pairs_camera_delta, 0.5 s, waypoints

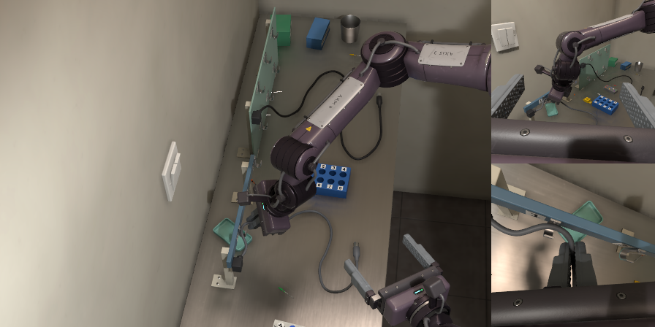R 17 131 1753, -40 39 83, -20 -92 33, 5. L 231 158 1353, -45 -62 64, 89 -33 31, 110. Camera 2381, -7 -63 -77

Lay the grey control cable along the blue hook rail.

R: position x=+0 y=+0 z=+2 rotation rx=+0.2 ry=+0.3 rz=+0.0 grip=-5 | L: position x=+0 y=+0 z=+0 rotation rx=+0.0 ry=-0.1 rz=+0.1
